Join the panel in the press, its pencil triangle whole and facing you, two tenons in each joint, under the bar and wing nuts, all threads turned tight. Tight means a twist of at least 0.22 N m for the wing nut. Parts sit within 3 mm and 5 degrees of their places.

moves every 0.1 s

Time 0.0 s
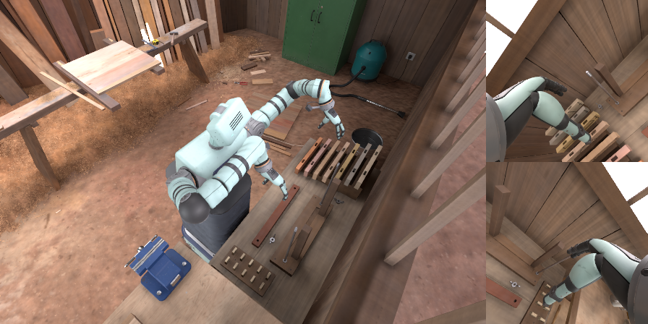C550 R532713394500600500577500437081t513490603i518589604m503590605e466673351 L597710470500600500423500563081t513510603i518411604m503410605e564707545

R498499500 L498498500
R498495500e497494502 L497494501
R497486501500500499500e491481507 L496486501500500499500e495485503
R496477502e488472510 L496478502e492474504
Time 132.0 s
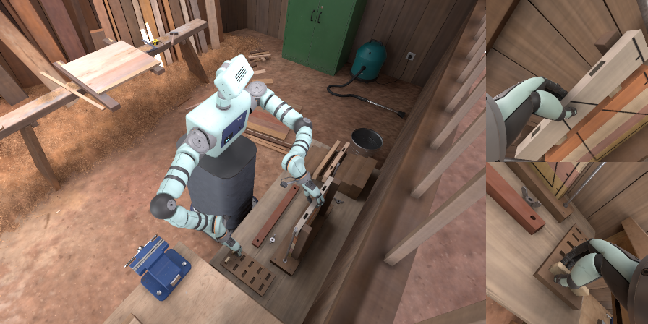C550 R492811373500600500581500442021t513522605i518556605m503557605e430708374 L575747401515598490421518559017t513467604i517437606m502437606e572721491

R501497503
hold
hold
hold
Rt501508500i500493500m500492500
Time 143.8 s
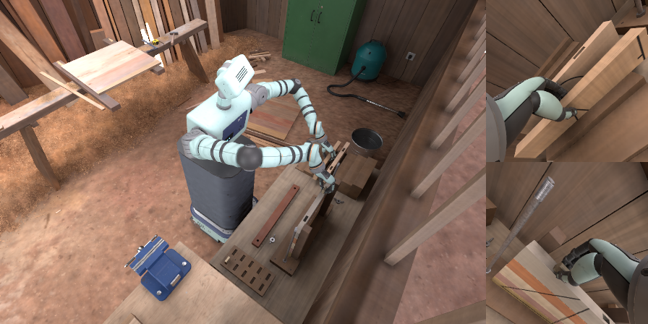C550 R592746419502600491581493441006t512530604i518548605m504548606e506680407 L624801512509599493419512558017t513467604i518437605m503437605e572733591

hold
Rt499501500i500501500m499500499 L499492500
Rt500501500i500501500m500500499 L499486500
Rt500499500m500501500 L498476500
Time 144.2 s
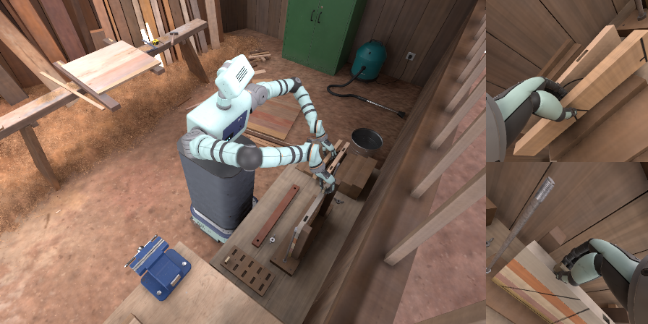C550 R592746419502600491581493441008t512529605i518550605m504549606e506680407 L624798512509599493419512558018t512467604i518438605m503437605e573731592

Ri500501500 L497466497
Rt500498500i500501500m500502501 L495461489
R498497499t500498500i500502500m500503500 L493458481
R497487498t500494500i500506500m500507500 L491456475
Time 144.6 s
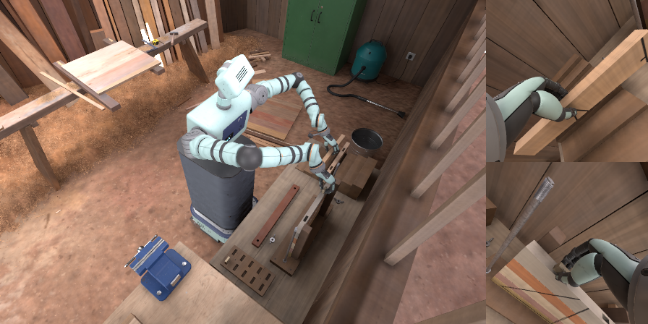C550 R592746419502600491581493441012t512527605i518551605m504552606e506680407 L622781506509599493419512558018t512467604i518438605m503437605e575723591

R494477497m500506499 L490456473
R485479494501500500500t501496500e488485495 L489458473
R476488489e482486488 L490461475
R467495483 L492468480
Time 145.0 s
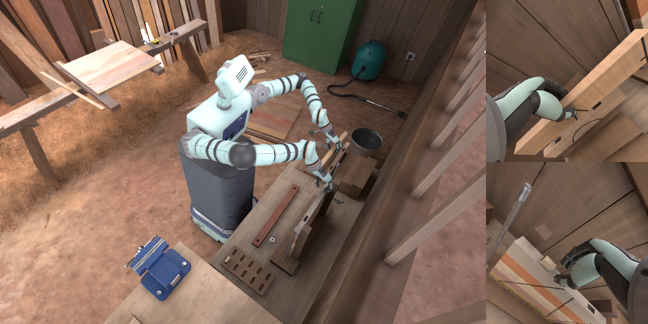C550 R584739415502600492581494442021t513523605i518556605m504557606e500674404 L619764495509599493419512558018t512467604i518438605m503437605e580719585

R459500478 L494476485
R455503476501500501500 L496486492
R453504475
R452504475501500501500 L499497500
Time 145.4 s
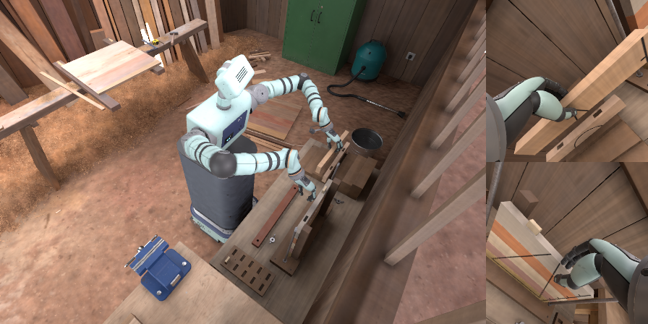C550 R565741405502600493581494442022t513523605i518556605m504557606e484671392 L618760492509599493419511558018t512467604i518438605m503437605e581718582

R452504475
R452506475501500501500
R453510475
R456519477501500501500
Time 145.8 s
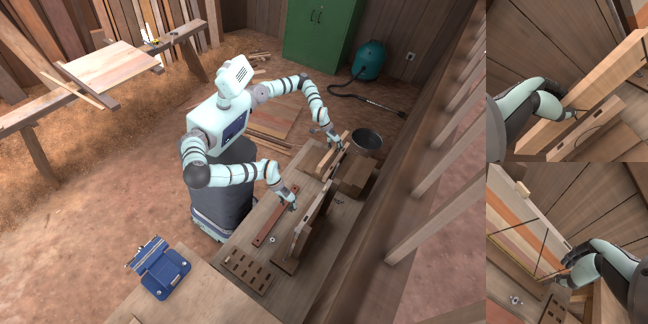C550 R545745394502600494581495442022t513523605i518556605m504557606e463674382 L618760492509599493419512558018t512467604i518438605m503437605e582719582

R459526479501500501500
R461530479501500501500
R463532480501500501500
R463532481501500501500e471516495
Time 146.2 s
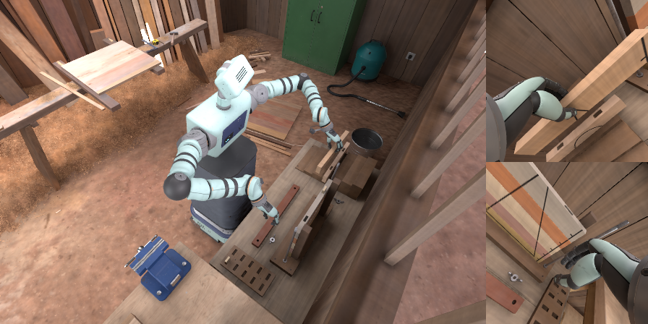C550 R528759385501600496581497442022t513523605i518556605m504557606e447682377 L618760492509599493419512558018t512467604i518438605m503437605e582719582

R463531481
R463531481501500500500
R463531481
R463532481501500501500
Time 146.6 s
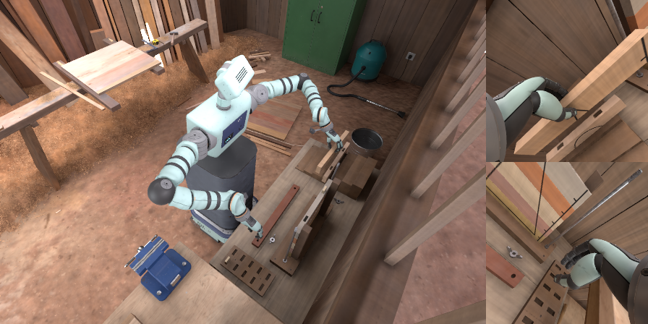C550 R512774377501600497581498442022t513523605i518556605m504557606e433689376 L618760491509599493419512558018t512467604i518438605m503437605e582719582

R463532481
R463532481
R463531481501501500500
R464531481
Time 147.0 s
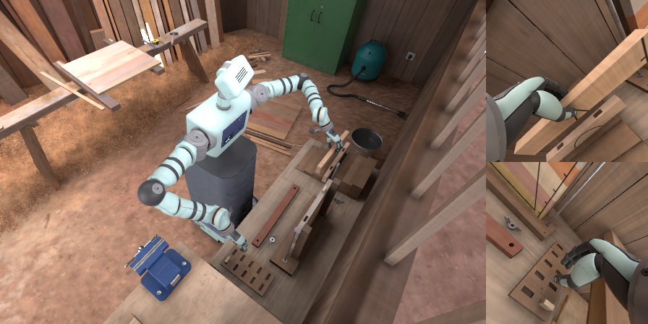C550 R496788368500600499581499442022t513523605i518556605m504557606e422694378 L618760491509599493419512558018t512467604i518438605m503437605e582719582

R465530482501500500500
R472528486
R480526490
R488524494
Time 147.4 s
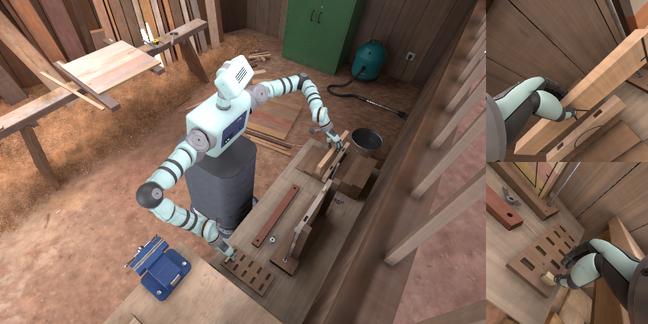C550 R485801363500600500581500442022t513523605i518556605m504557606e420699378 L618760491509599493419512558018t512467604i518438605m503437605e582719582

R494522498
R497521500e514513493
R499518500e513512493
R500510500
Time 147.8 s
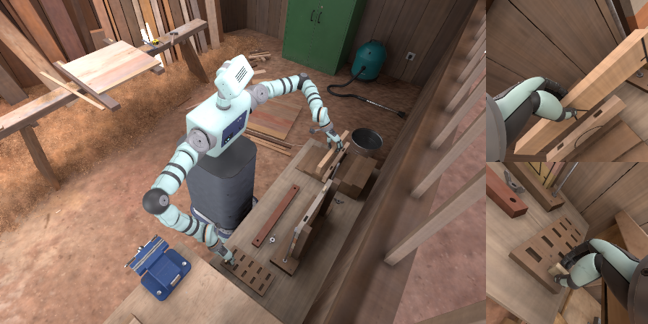C550 R484810362500600500581500442022t513523605i518556605m504557606e424704376 L618760491509599493419512558018t512467604i518438605m503437605e582719582

R499503501
hold
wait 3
R500499501 L499498501
hold
